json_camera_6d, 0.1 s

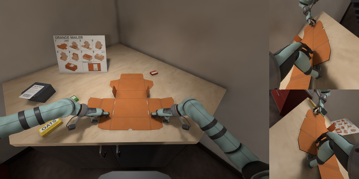R 136 175 595, -13 68 72, -93 -33 15, 30, tips 13 10 91, 13 68 91, 6 36 63. L -185 172 590, 13 68 72, -93 34 -15, 30, tips 13 -10 91, 13 -68 91, 5 -37 63. Base. Head 0 41. Camera 542, 0 -72 -70
{"right": {"position": [0.136, 0.175, 0.595], "rotation": [-0.337, 0.655, -0.677, -0.933, -0.330, 0.145], "gripper": 0.030, "thumb": [0.013, 0.010, 0.091], "index": [0.013, 0.068, 0.091], "middle": [0.006, 0.036, 0.063]}, "left": {"position": [-0.185, 0.172, 0.590], "rotation": [0.347, 0.652, -0.675, -0.928, 0.341, -0.147], "gripper": 0.030, "thumb": [0.013, -0.010, 0.091], "index": [0.013, -0.068, 0.091], "middle": [0.005, -0.037, 0.063]}, "base": [0.000, 0.000, 0.000], "head": [0.000, 0.717]}

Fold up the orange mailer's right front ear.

{"right": {"position": [0.136, 0.176, 0.596], "rotation": [-0.337, 0.655, -0.676, -0.933, -0.330, 0.144], "gripper": 0.030, "thumb": [0.013, 0.010, 0.090], "index": [0.013, 0.068, 0.091], "middle": [0.006, 0.036, 0.063]}, "left": {"position": [-0.184, 0.175, 0.594], "rotation": [0.348, 0.652, -0.674, -0.928, 0.341, -0.148], "gripper": 0.031, "thumb": [0.013, -0.009, 0.091], "index": [0.013, -0.068, 0.091], "middle": [0.005, -0.037, 0.063]}, "base": [0.000, 0.000, 0.000], "head": [-0.001, 0.717]}
